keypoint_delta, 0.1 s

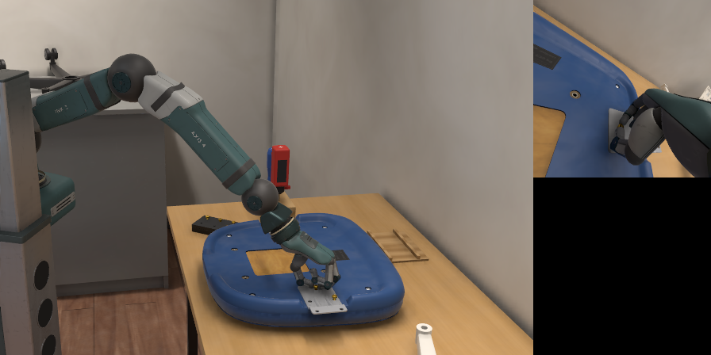R 123 723 1301, 5 100 -1, 95 -6 -30, 1, tips 18 34 106, 18 56 108, 7 43 70. Base. Camera 787, 1 34 94, 100 -3 0

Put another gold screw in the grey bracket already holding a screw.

R500500500495500501504499499t500498500i500502500m500500501 B500500500
